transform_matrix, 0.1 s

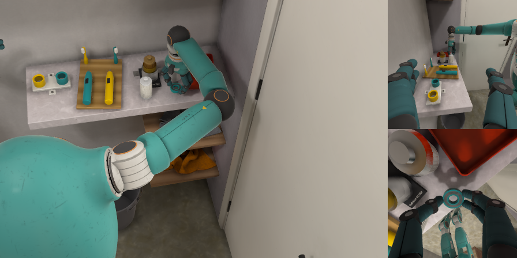R 547 -361 48, 0 1 -100, -51 -86 -1, 34, tips 0 -25 145, 12 25 147, -12 26 147. L 481 208 214, 10 -99 -7, -99 -9 -6, 126, tips 0 75 145, 12 -74 147, -12 -74 147. Base. Camera -618 -320 1357, 60 -6 -80, -2 -100 6
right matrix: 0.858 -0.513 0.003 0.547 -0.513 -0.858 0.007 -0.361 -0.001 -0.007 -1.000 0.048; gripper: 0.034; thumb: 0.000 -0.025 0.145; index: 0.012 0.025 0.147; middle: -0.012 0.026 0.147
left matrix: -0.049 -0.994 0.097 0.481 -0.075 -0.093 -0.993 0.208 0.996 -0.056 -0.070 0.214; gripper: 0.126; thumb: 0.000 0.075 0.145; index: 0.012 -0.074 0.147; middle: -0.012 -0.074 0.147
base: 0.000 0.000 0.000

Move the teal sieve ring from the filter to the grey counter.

right matrix: 0.871 -0.491 0.003 0.547 -0.491 -0.871 0.007 -0.361 -0.001 -0.007 -1.000 0.033; gripper: 0.019; thumb: 0.000 -0.015 0.142; index: 0.012 0.017 0.145; middle: -0.012 0.017 0.145
left matrix: -0.050 -0.994 0.097 0.481 -0.075 -0.093 -0.993 0.208 0.996 -0.057 -0.070 0.215
